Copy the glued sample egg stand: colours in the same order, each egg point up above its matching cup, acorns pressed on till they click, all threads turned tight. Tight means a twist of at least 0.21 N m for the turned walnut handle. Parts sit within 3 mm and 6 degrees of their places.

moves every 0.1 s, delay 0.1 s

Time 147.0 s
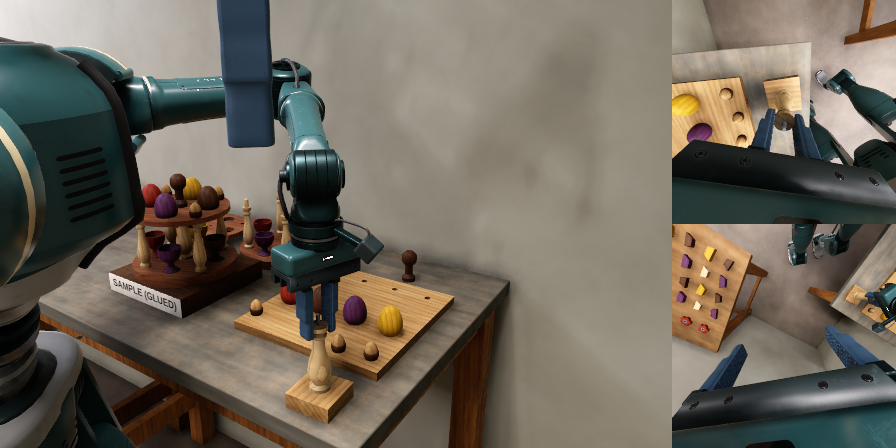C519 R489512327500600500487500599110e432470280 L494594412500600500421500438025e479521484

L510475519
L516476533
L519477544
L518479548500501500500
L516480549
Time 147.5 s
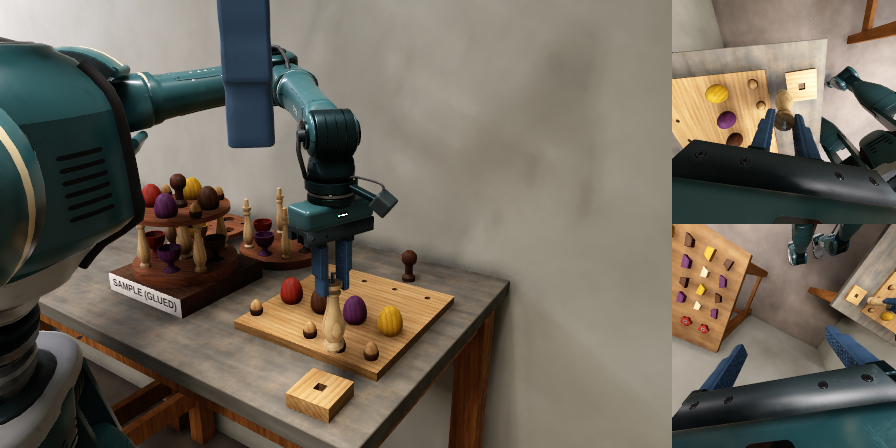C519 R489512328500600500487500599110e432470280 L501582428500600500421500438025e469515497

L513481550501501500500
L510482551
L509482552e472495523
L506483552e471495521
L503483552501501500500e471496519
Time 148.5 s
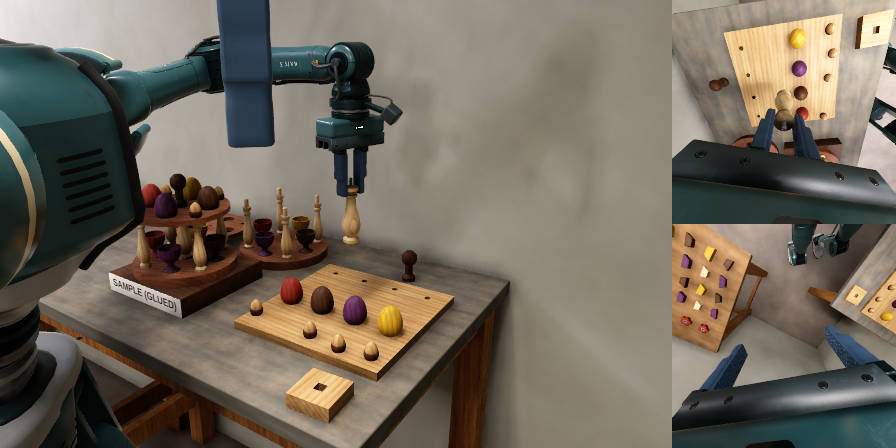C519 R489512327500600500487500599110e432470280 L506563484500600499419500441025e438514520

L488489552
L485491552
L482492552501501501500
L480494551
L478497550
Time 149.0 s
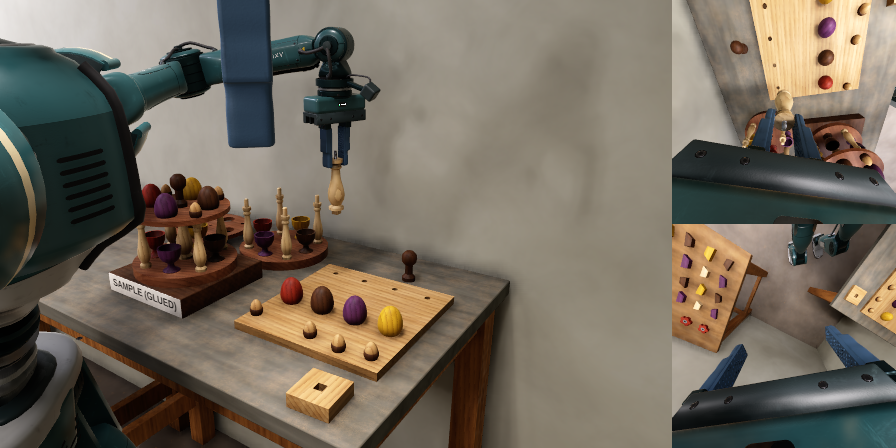C519 R489512327500600500487500599110e432470280 L498558512500600500418500442025e423518524

L474500548500501500500
L472504548
L470509545
L469515542
L469522538
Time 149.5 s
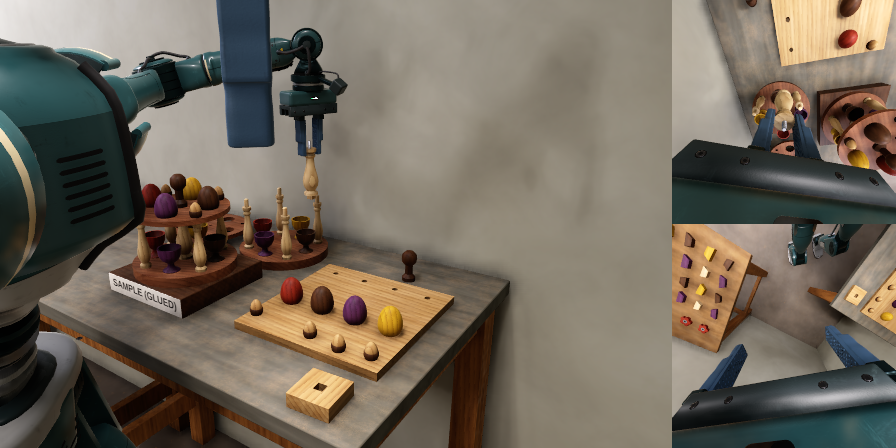C519 R489512327500600500487500599110e432470280 L483560537500600500418500443025e409523526

L470530534500501500500
L475539526
L481544518
L489540510
L495534505
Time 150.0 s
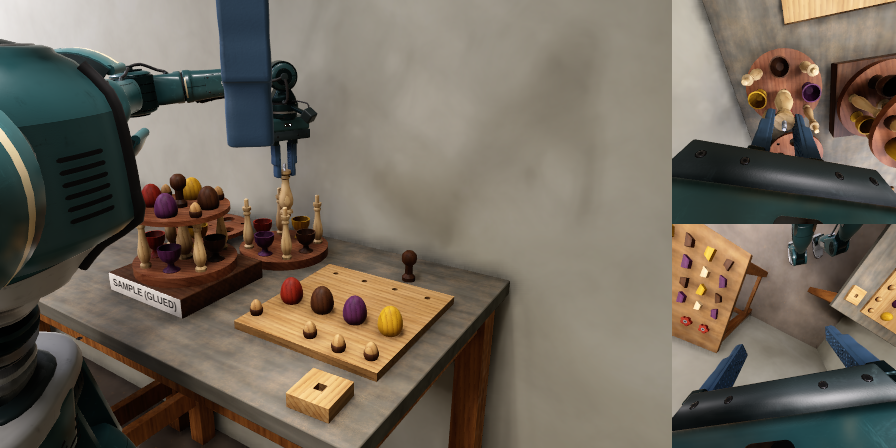C519 R489512328500600500487500599110e432470280 L469579551500600500417500444025e399527525

L498527501
L499520500
L500511500
hold
hold
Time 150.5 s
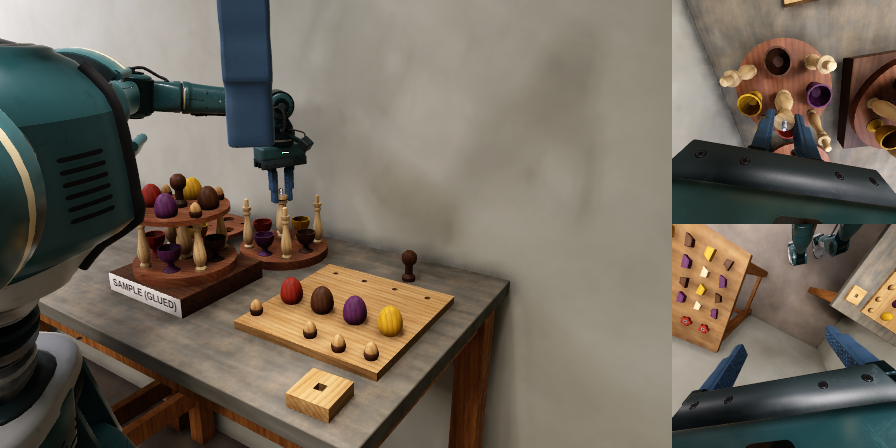C519 R489512328500600500487500599110e432470280 L469591552500600500417500444025e399527525

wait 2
L499504500
L499509499
L499511499
L500509500
L500505500
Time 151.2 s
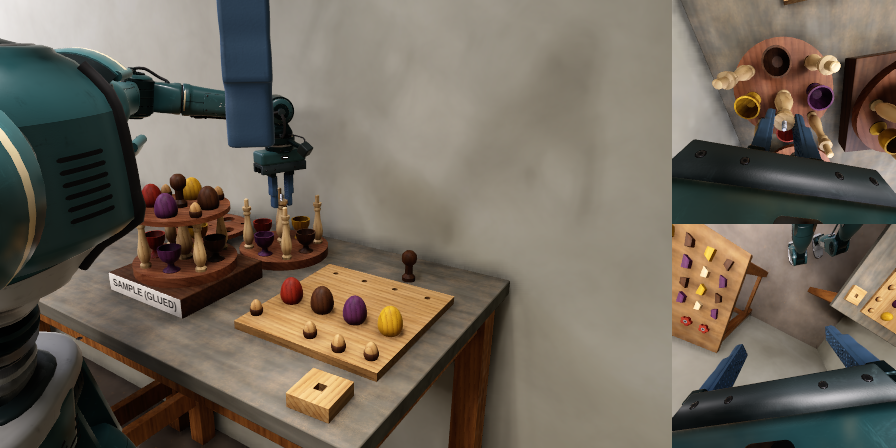C519 R489512327500600500487500599110e432470280 L468594552500600500417500444025e399527525

hold
hold
hold
hold
hold
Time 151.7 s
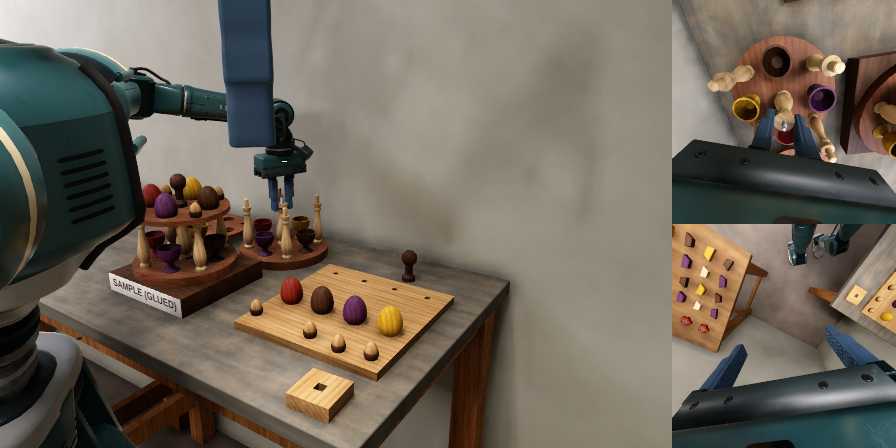C519 R489512328500600500487500599110e432470280 L468595552500600500417500444025e399527525

hold
L500502500
L500504500500500501515
hold
L500501500
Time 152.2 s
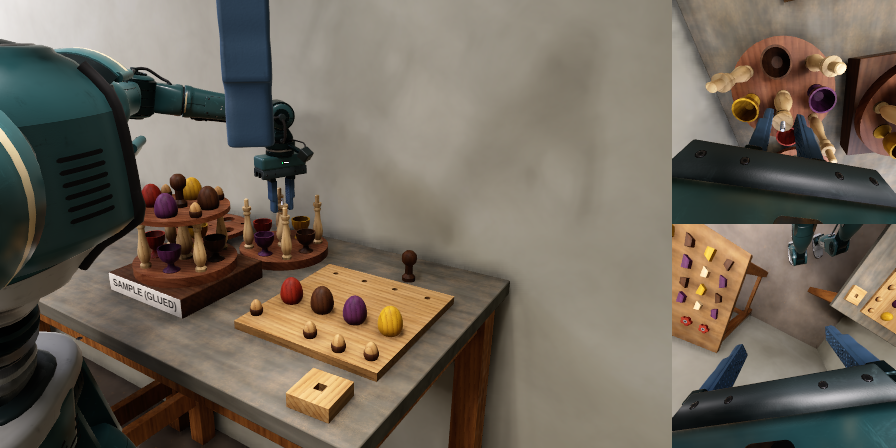C519 R489512327500600500487500599110e432470280 L468596552500600500417500444038e400527525

hold
hold
hold
L500490500
L498478502
L489470508500499499500
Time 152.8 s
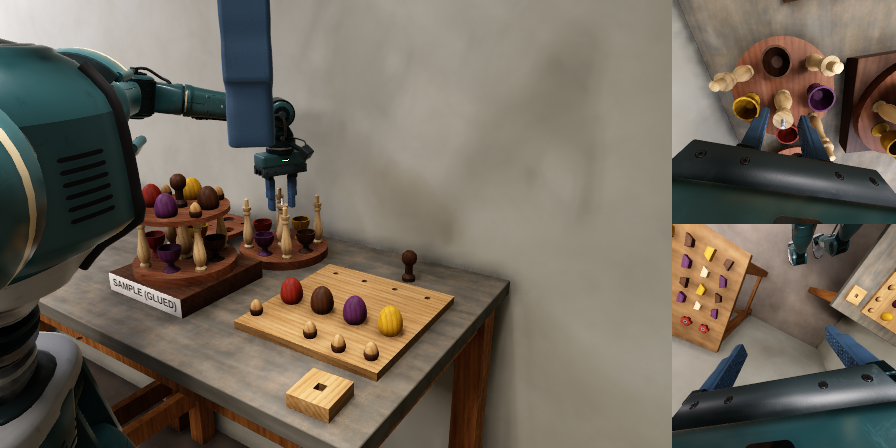C519 R489512328500600500487500599110e432470280 L468591552500600500417500444040e399527525

L477469515500498500522
L465476522500495500500
L458487526500492500540
L454496529500491500534e476506493
L455502529500491501540
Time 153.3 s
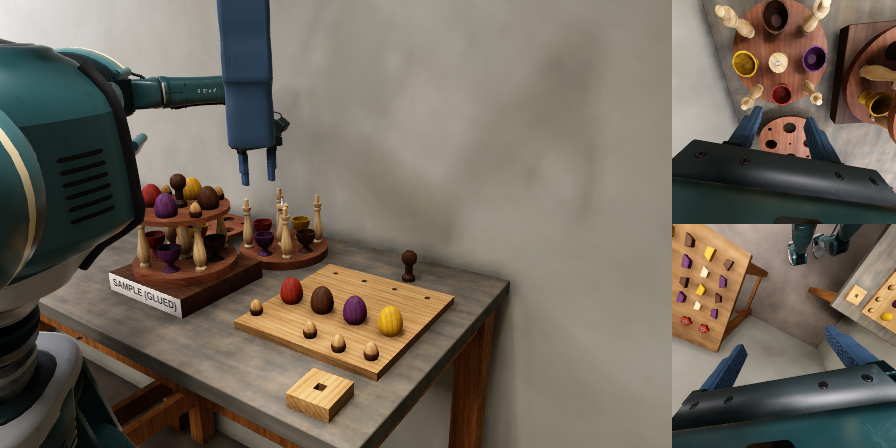C519 R489512327500600500487500599110e432470280 L449581564501600500423500436068e387528522

L455508528500490501538
L455512528500490500500
L457518527500490500500
L460524526501490500500e493505497
L466532522501491500500
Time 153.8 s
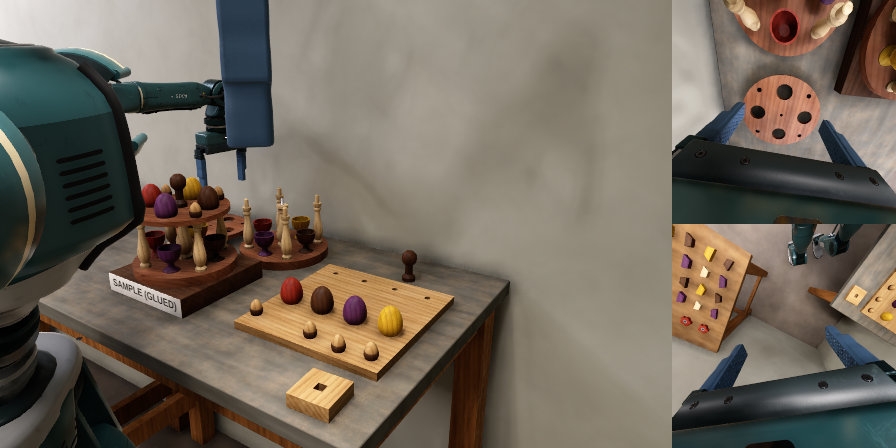C519 R489512327500600500487500599110e432470280 L426589578500600500437500423106e380530519

L472538518500493500500
L481539512500496501500
L491535506
L498528502
L499520500e505506502
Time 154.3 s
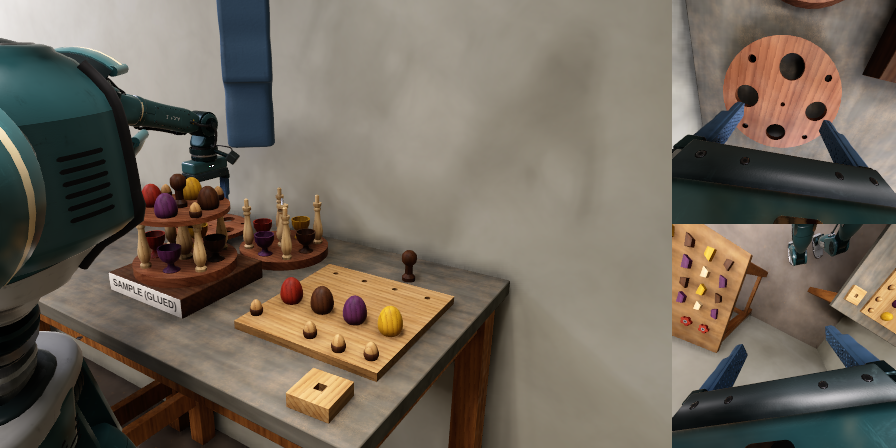C519 R489512327500600500487500599110e432470280 L417608584500600500442500418106e384531521

L500510500
L500503500
hold
L500500500500499500500
hold
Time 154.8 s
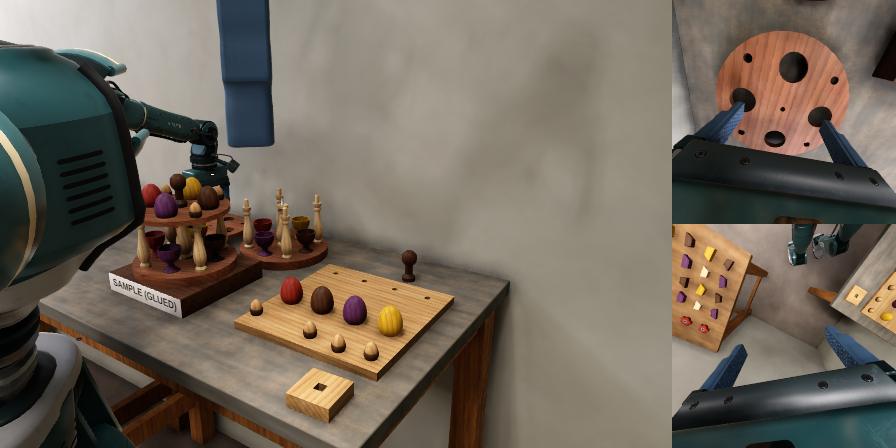C519 R489512327500600500487500599110e432471280 L417611584500600500442500418106e384532521

hold
L502506500500501500500
L503512501
L503515501
L502516501
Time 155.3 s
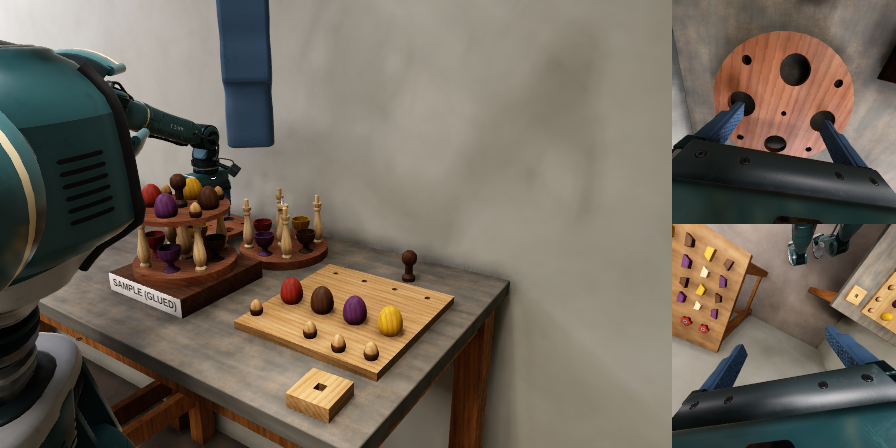C519 R489512327500600500487500599110e432471280 L418615584500600500442500419106e387532522

L501514500
L501511500
L500506500
hold
hold
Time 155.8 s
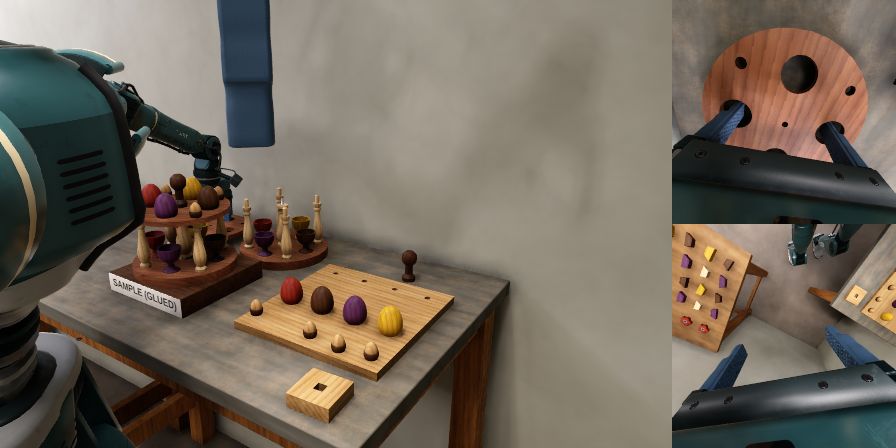C519 R489512327500600500487500599110e432471280 L419620584500600500442500418106e390532523

L500500500500500500470
hold
hold
hold
hold
hold
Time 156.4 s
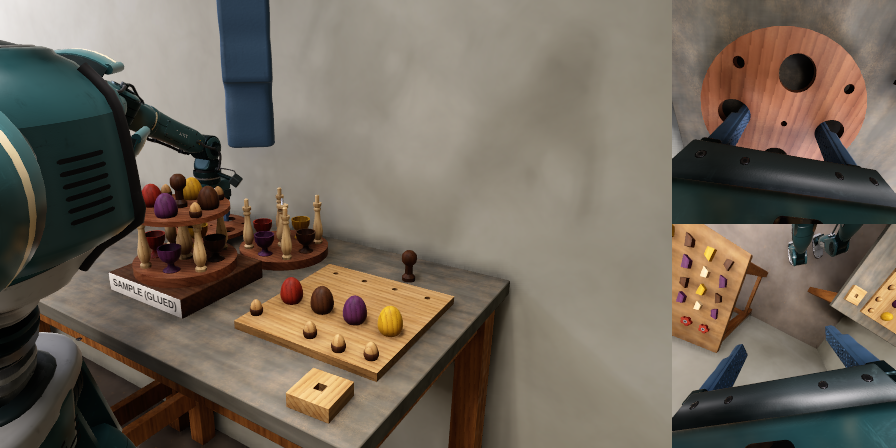C519 R489512327500600500487500599110e432471280 L419620584500600500442500418085e390532523

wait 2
L500489500
L501477499
L501465498
L504456497
L509451495
